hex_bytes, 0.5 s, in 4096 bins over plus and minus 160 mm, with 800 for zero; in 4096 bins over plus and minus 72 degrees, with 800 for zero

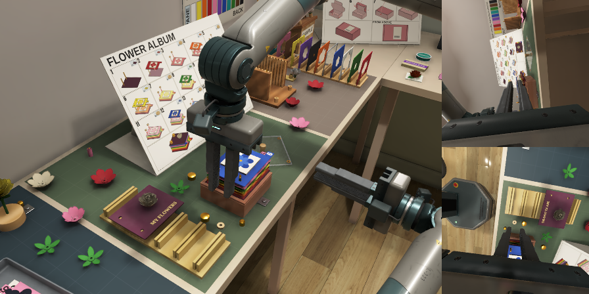R 14 521 578, -1 100 1, -84 -1 54, 24. L 231 551 662, -79 0 61, 0 100 0, 13. Base. Camera 631, 1 59 81, 100 -2 0

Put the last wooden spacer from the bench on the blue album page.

8077F8A86800800800D08800800800800800800E50800800800
